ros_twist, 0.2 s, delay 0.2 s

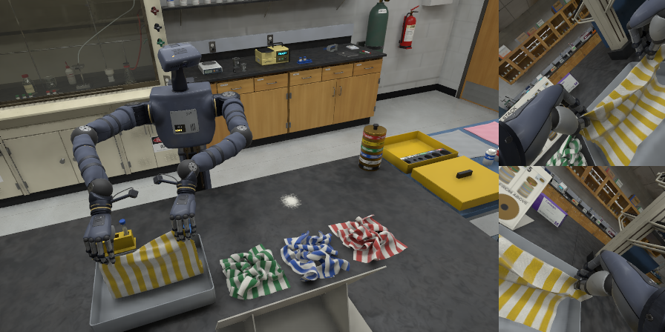R 815 -242 165, 34 1 -94, 94 5 34, 0, tips 16 39 126, 23 54 127, 3 52 127, -13 47 122, -27 48 109. L 783 -28 179, 33 -7 -94, -92 19 -34, 0, tips 15 -35 125, 21 -49 125, 4 -49 127, -13 -47 122, -28 -49 109. Base. Camera 1571 103 899, -84 11 -52, 16 99 -5

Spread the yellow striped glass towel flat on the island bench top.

right_twist: {linear: {x: -0.065, y: -0.013, z: 0.088}, angular: {x: -0.01, y: 0.14, z: 0.00}}
right_gripper: {position: 0.000}
right_thumb: {thumb_x: 0.000, thumb_y: 0.000, thumb_z: 0.000}
right_index: {index_x: 0.000, index_y: 0.000, index_z: 0.000}
right_middle: {middle_x: 0.000, middle_y: 0.000, middle_z: 0.000}
right_ring: {ring_x: 0.000, ring_y: 0.000, ring_z: 0.000}
right_little: {little_x: 0.000, little_y: 0.000, little_z: 0.000}
left_twist: {linear: {x: -0.068, y: -0.013, z: 0.088}, angular: {x: 0.03, y: 0.10, z: 0.00}}
left_gripper: {position: 0.000}
left_thumb: {thumb_x: 0.000, thumb_y: 0.000, thumb_z: 0.000}
left_index: {index_x: 0.000, index_y: 0.000, index_z: 0.000}
left_middle: {middle_x: 0.000, middle_y: 0.000, middle_z: 0.000}
left_ring: {ring_x: 0.000, ring_y: 0.000, ring_z: 0.000}
left_little: {little_x: 0.000, little_y: 0.000, little_z: 0.000}
cmd_vel: {linear: {x: 0.000, y: 0.000}, angular: {z: 0.00}}
